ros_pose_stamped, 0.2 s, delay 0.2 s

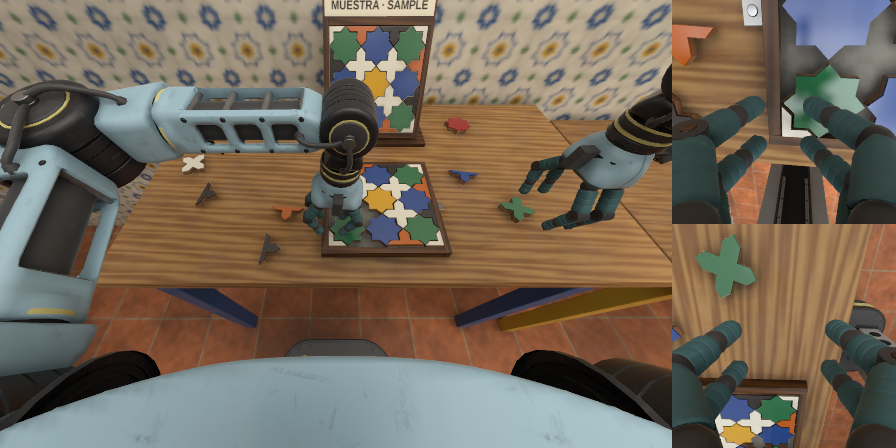R 366 -379 121, 0 0 -100, -100 -4 0, 63, tips 19 -40 131, 19 39 131, -19 39 131, -19 -39 131. L 367 7 64, 1 11 -99, -1 -99 -11, 28, tips 19 22 131, 19 -23 131, -19 -22 131, -19 22 132. Base. Head 0 57. Camera 123 -2 439, 54 0 -84, 0 -100 0
right_pose: {position: {x: 0.3658, y: -0.3793, z: 0.1215}, orientation: {x: 0.722, y: -0.691, z: 0.000, w: 0.001}}
right_gripper: {position: 0.0627}
right_thumb: {thumb_x: 0.0186, thumb_y: -0.0397, thumb_z: 0.1311}
right_index: {index_x: 0.0186, index_y: 0.0392, index_z: 0.1312}
right_middle: {middle_x: -0.0186, middle_y: 0.0395, middle_z: 0.1314}
right_ring: {ring_x: -0.0186, ring_y: -0.0393, ring_z: 0.1310}
left_pose: {position: {x: 0.3674, y: 0.0068, z: 0.0641}, orientation: {x: -0.999, y: 0.007, z: -0.003, w: 0.054}}
left_gripper: {position: 0.0284}
left_thumb: {thumb_x: 0.0186, thumb_y: 0.0221, thumb_z: 0.1312}
left_index: {index_x: 0.0186, index_y: -0.0225, index_z: 0.1314}
left_middle: {middle_x: -0.0186, middle_y: -0.0225, middle_z: 0.1314}
left_ring: {ring_x: -0.0186, ring_y: 0.0219, ring_z: 0.1315}
base: {forward: 0.0000, left: 0.0000, turn_left: 0.000}
head: {pan: -0.001, tilt: 1.000}

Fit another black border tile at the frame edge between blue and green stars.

right_pose: {position: {x: 0.3658, y: -0.3795, z: 0.1215}, orientation: {x: 0.722, y: -0.692, z: 0.001, w: 0.002}}
right_gripper: {position: 0.0633}
right_thumb: {thumb_x: 0.0186, thumb_y: -0.0399, thumb_z: 0.1311}
right_index: {index_x: 0.0186, index_y: 0.0396, index_z: 0.1312}
right_middle: {middle_x: -0.0186, middle_y: 0.0398, middle_z: 0.1314}
right_ring: {ring_x: -0.0186, ring_y: -0.0397, ring_z: 0.1310}
left_pose: {position: {x: 0.3498, y: 0.0876, z: 0.0658}, orientation: {x: -0.999, y: 0.021, z: 0.000, w: 0.026}}
left_gripper: {position: 0.0117}
left_thumb: {thumb_x: 0.0186, thumb_y: 0.0158, thumb_z: 0.1298}
left_index: {index_x: 0.0186, index_y: -0.0137, index_z: 0.1289}
left_middle: {middle_x: -0.0186, middle_y: -0.0136, middle_z: 0.1289}
left_ring: {ring_x: -0.0186, ring_y: 0.0130, ring_z: 0.1290}
base: {forward: 0.0001, left: 0.0000, turn_left: 0.000}
head: {pan: -0.004, tilt: 1.000}
